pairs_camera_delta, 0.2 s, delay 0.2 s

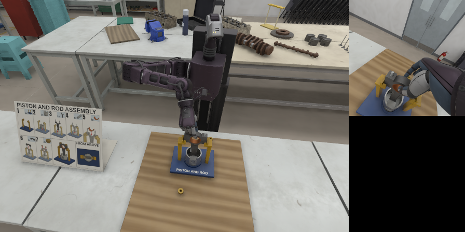R 87 71 768, 33 74 59, -17 66 -74, 14, tips 14 21 104, 14 59 105, 6 38 53, -9 36 47, -19 35 43. Base. Camera 789, 0 -74 -68

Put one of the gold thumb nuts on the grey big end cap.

position x=+0 y=-11 z=-10 rotation rx=-0.9 ry=-1.9 rz=-1.3 grip=+8 thumb thumb_x=-1 thumb_y=-6 thumb_z=+0 index index_x=-2 index_y=+4 index_z=+0 middle middle_x=+0 middle_y=-1 middle_z=+7 ring ring_x=+0 ring_y=-2 ring_z=+4 little little_x=+0 little_y=-2 little_z=+5 | base forward=+0 left=+0 turn_left=+0.0
